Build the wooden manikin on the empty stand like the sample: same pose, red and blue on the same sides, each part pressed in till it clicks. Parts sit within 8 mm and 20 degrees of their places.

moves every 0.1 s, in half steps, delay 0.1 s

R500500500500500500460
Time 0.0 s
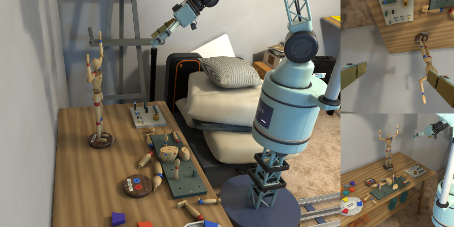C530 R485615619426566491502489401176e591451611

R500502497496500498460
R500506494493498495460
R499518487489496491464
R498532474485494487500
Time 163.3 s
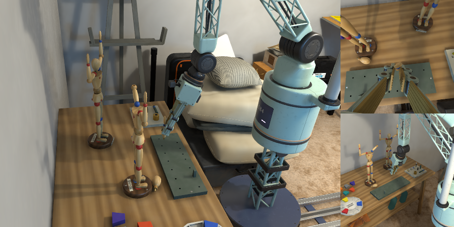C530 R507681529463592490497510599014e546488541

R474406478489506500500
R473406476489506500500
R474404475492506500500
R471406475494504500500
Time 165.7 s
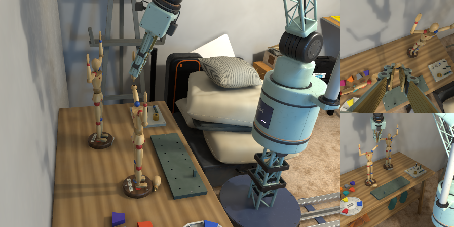C530 R477604501463592509525500597014e588457546

R503508500494500500500
R503514503493500501500
R503518500
R500518500
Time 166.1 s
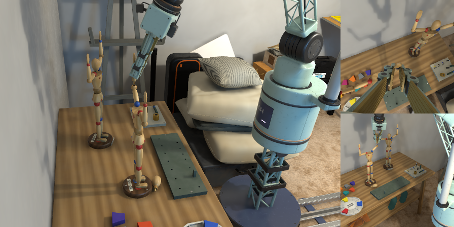C530 R478607501463593506525504597014e588457547

R500516500
R500516500
R500516500
R500518500
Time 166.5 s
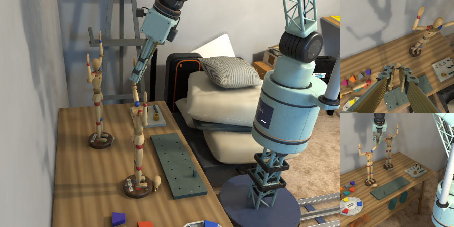C530 R477610501463593506525504597014e586458546

R500520500
R499524499
R500526497
R500526497
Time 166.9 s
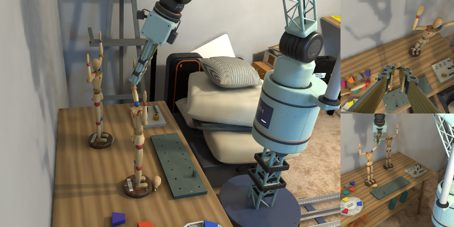C530 R477611502462592506525504597014e586458546

hold
hold
hold
R500512497
R500504497
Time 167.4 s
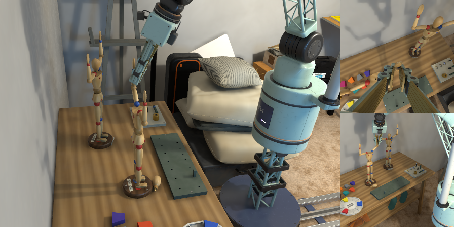C530 R477612502462592506525504597014e586458545

R500498500
R499494501
hold
hold
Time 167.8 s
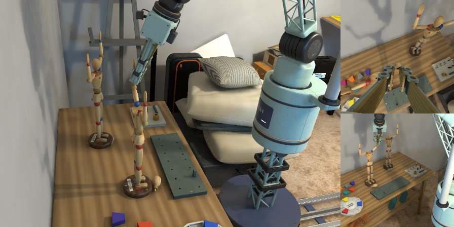C530 R477611502463593506525504597014e586458546

R500494503500500500517
hold
hold
hold
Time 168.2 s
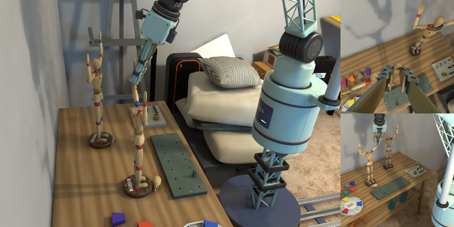C530 R477611502464593506525504597021e585458546

hold
hold
hold
hold
R504480499500500500511
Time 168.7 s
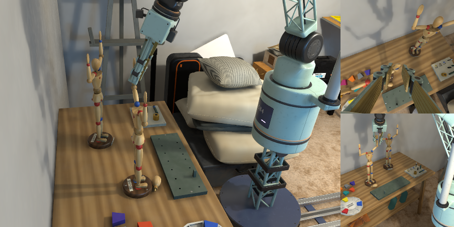C530 R477611502463593506525504597031e586458546

R510458499
R517436498
R517426498
R520428498
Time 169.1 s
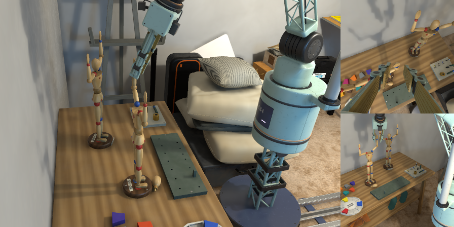C530 R479602502463593506525504597042e591455549

R520444498501498499500
R521506494505496493500
R525570488508492488500
R523604487508480488500
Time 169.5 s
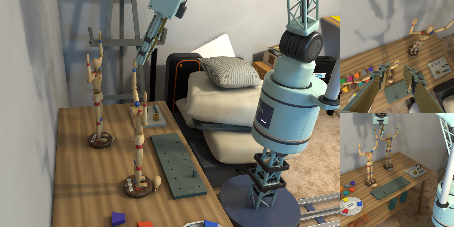C530 R484592501464593506523503597042e597451552

R523598490505468490500
R523588492503464492500
R520590490500462492500
R520588490499462493500
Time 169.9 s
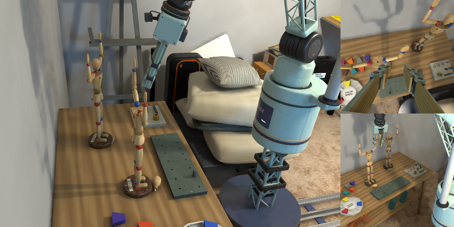C530 R489614499470595504503496600042e589457545

R520584492500462494500
R520584490500464497500
R519586491500464497500
R519582494499462499500
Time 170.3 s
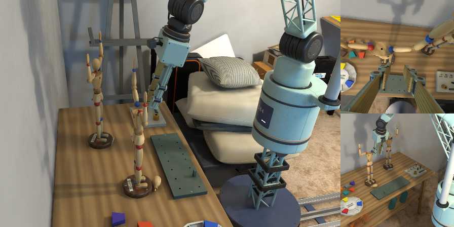C530 R493633496474596498475495597042e580462541

R519582491499462499500
R519580491500464500500
R517580492501464501500
R517582492500462503500
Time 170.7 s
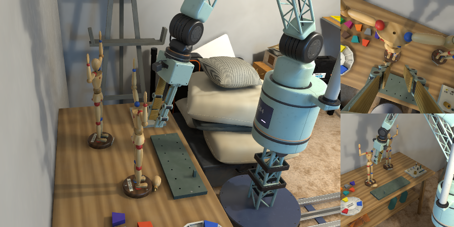C530 R497651494476597491449495586042e571470536

R517580492500462503500
R519578494501464504500
R517574489501464507500
R517574489502464509500
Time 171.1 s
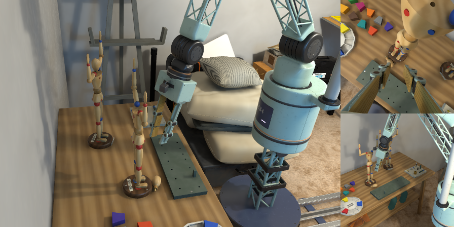C530 R501668493477596486427492568042e561479531

R517572489502464509500
R517570492504464510500
R516566494504464510500
R513562493504464513500
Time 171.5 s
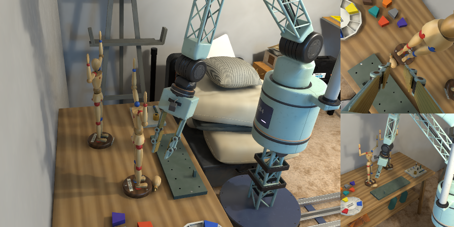C530 R504684491475595482412485545042e553490524

R510558493504466513500
R509550495505468514500
R506542495507470513500
R504528496505476512500
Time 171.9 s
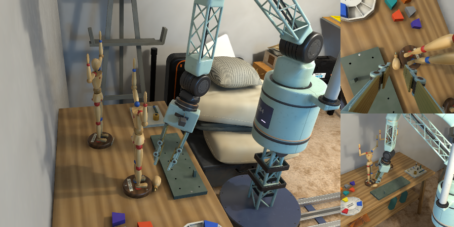C530 R506697490471593478405475520042e546502518

R503516497502482509500
R500506500
R499504499501498501500
hold
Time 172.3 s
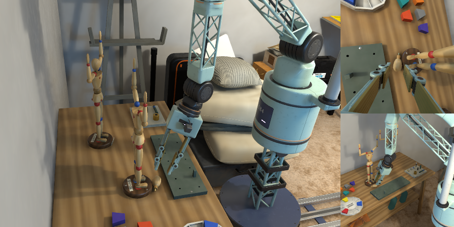C530 R507701489468592476405468506042e543506515

hold
R494514497
R489530494
R486542491
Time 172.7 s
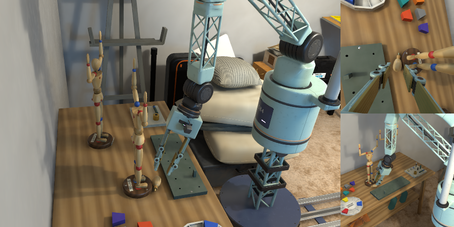C530 R506702489468592477405468506042e543507514

R486542491
R486540491
R488534492
R493518495
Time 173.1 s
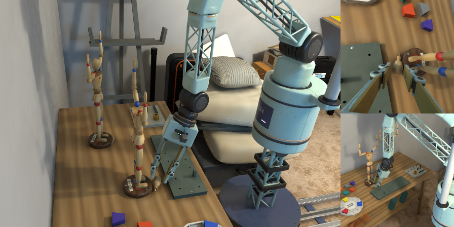C530 R503712487468592477405469506042e538516511

hold
hold
hold
hold
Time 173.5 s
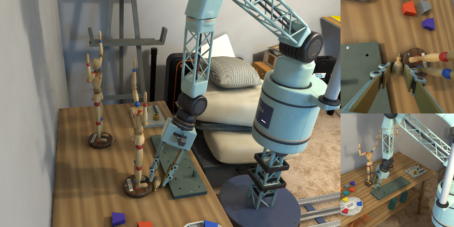C530 R502714486468592477405468506042e537519510

R500500500500500500460
R500500500500500500460
R500500500500500500460
R500500500500500500462
hold
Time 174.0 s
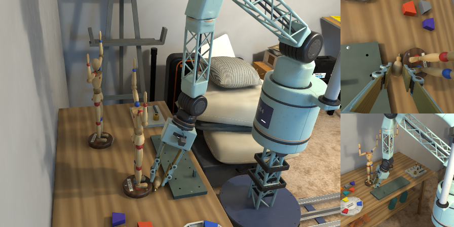C530 R502714486468592477405468506034e537519510

hold
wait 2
R500482500
R500462500
R501440501499496499500
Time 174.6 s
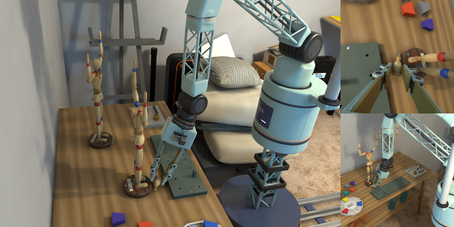C530 R502712486468592477405468506034e538518511

R501426501500490497500
R503410503502486496500
R506400503504482496500
R505396506506480497500
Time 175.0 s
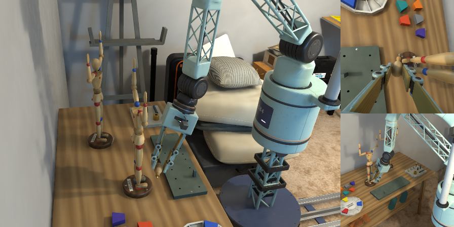C530 R503694486470592475405469499034e544503518

R505398506508480500500
R504414507511482500500
R503430503511482500500
R503438503510484502500
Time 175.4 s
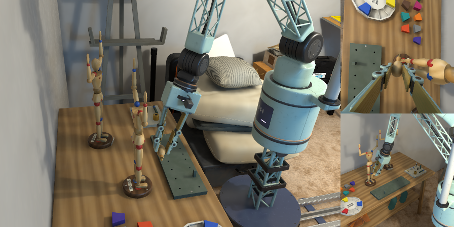C530 R504674488474594477406469483034e557484527

R504430504514480506500
R501418504519476509500
R500416503522476509500
R497424500522480509500
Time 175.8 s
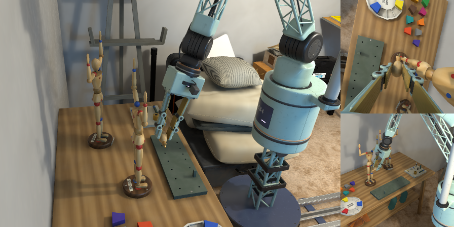C530 R505658489472595483412468465034e569473532

R494430500522480512500
R494432500525480515500
R493432498525480518500
R490436495525480518500
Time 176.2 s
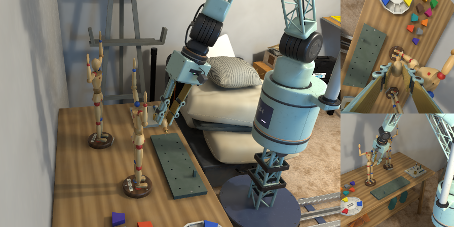C530 R504643489465594494422468446034e582465533

R490442495526482519500
R489444494525482521500
R488448492525482521500
R486450494526484522500
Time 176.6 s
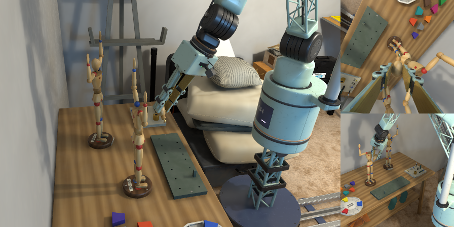C530 R502630488453588504436469430034e592460532

R485454492525484524500
R483456491523484525500
R482460489523484525500
R484464488523484525500
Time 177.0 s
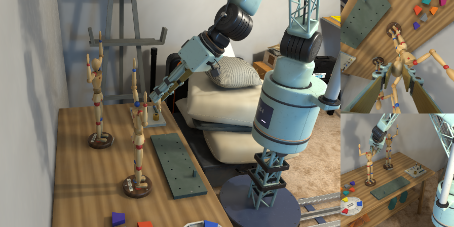C530 R499620487438578511451473417034e598459529

R482466489523486525500
R479470489522486526500
R478474488522484526500
R478478488520484528500
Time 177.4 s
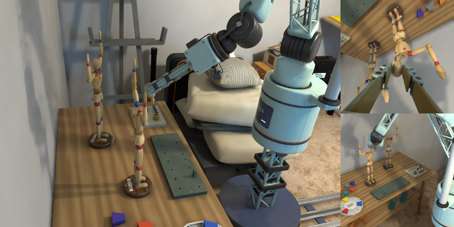C530 R494612484424563515465479409034e600460524

R478486488520484528500
R478494488522482526500
R479504486520482525500
R482516489519482523500
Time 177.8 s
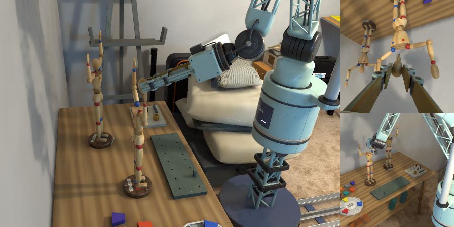C530 R489609481412546512481488403034e598465516

R488530492518482519500
R490538495516486515500
R496536498511490509500
hold
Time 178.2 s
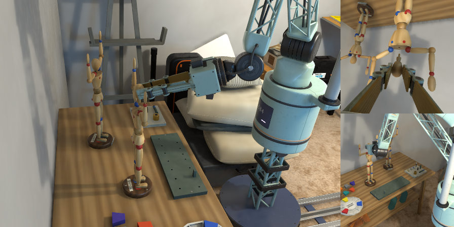C530 R487615479406533506493499400034e591474507

R501506504
hold
hold
R500500500
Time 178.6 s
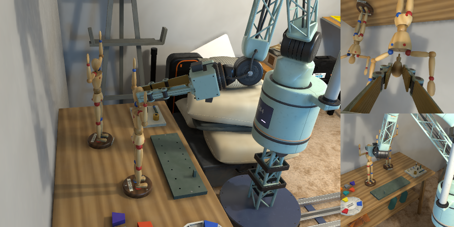C530 R487616479406533505495499400034e589477504

hold
R500504500501500499500
R500508500504500499500
R500512500504500499500
R500514500
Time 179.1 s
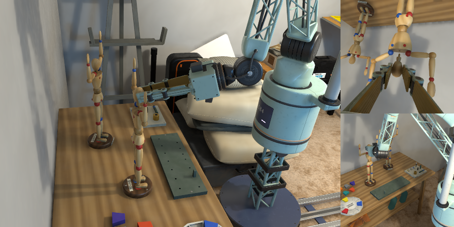C530 R487617479406533506494501400034e589477504

R500514503
R500516500
R500516500
R500516500501500499500
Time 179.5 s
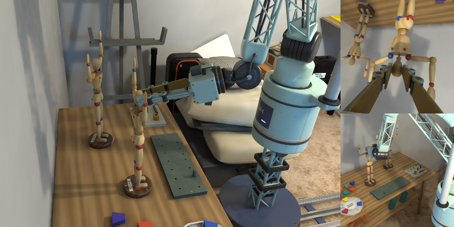C530 R487620479406533506494502400034e587479502

R500514500
R500514500
R500518500
R497518500
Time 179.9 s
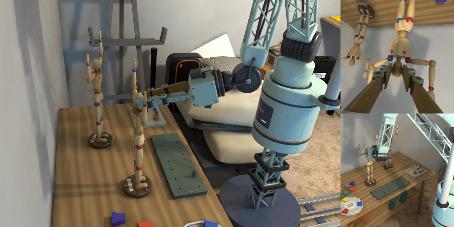C530 R487622479406532506494502400034e586482500

R499518501
hold
hold
R500512500
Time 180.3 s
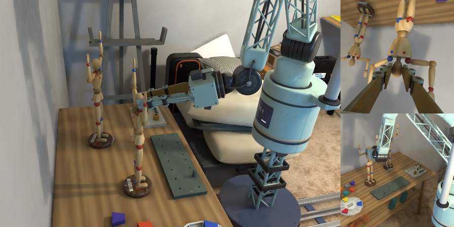C530 R487623479405531506494502400034e586483499

R500504500
R500500500
R500496500
R500496500
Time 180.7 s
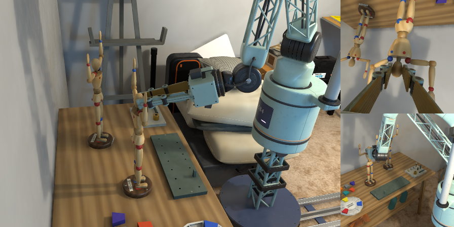C530 R487622479406534506494502400034e586481501

hold
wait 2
R500496500499500501540
R500496500499500501540
R500496500501500501540
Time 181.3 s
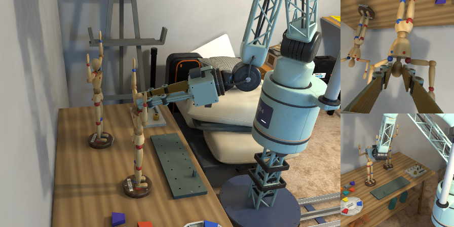C530 R487622479406534506494502400034e587480501

R501498499501500501540
R500502500500500500534
hold
R501500501
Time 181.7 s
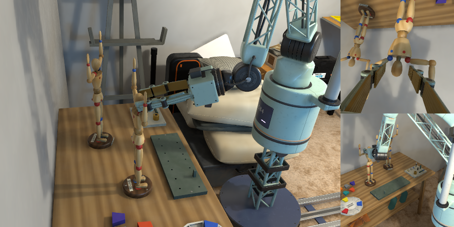C530 R487622479406534507494502400080e587480501

hold
hold
hold
R507498502
R520496504
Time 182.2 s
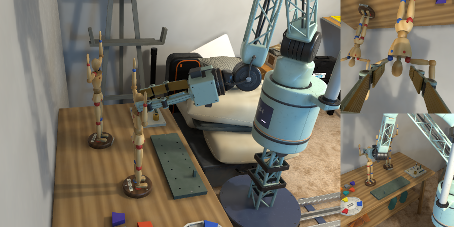C530 R487622479406534506494502400080e587480501

R538490506
R556486508
R572482510
R583480513500500500500
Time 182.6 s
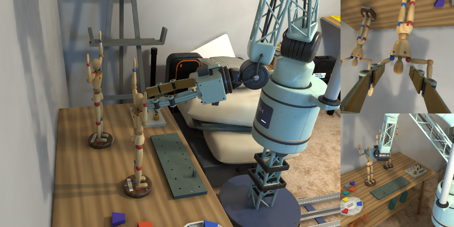C530 R494620481406534506494502400080e592477501

R586480513
R582480512
R569482510
R551488508
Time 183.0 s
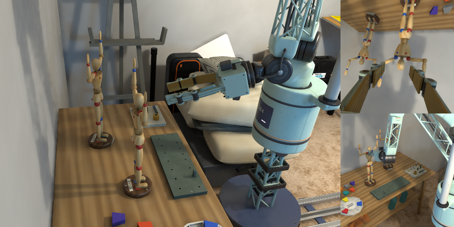C530 R513615483406534505496502400080e604472502

R532492506
hold
hold
hold
